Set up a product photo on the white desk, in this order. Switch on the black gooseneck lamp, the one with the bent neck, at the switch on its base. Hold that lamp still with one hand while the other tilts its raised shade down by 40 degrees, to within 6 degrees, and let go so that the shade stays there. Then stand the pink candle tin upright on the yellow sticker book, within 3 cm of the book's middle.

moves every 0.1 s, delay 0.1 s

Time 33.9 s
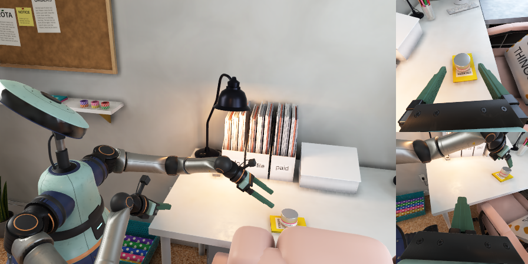C523 R470678505551552568580500440000e427681403 L569689530581557486483500401080e470680582

hold
hold
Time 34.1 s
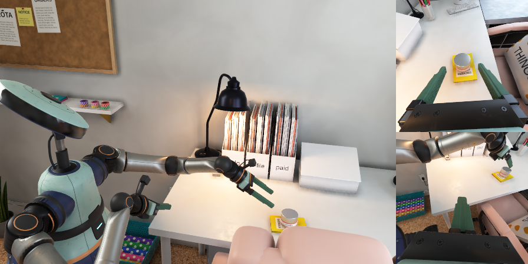C523 R470678505551552568580500440000e427681403 L569689530581557486483500401080e470680582

hold
hold
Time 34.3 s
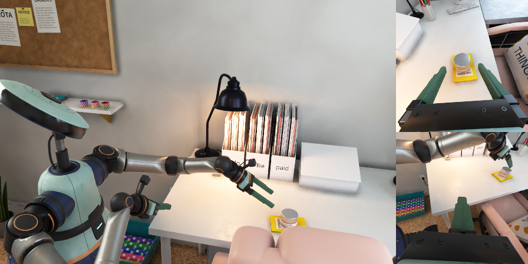C523 R470678505551552568580500440000e427681403 L569689530581557486483500401080e470680582

hold
hold
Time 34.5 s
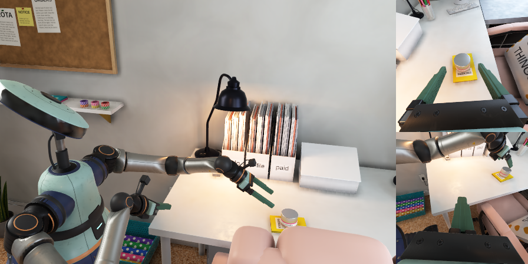C523 R470678505551552568580500440000e427681403 L569689530581557486483500401080e470680582

done
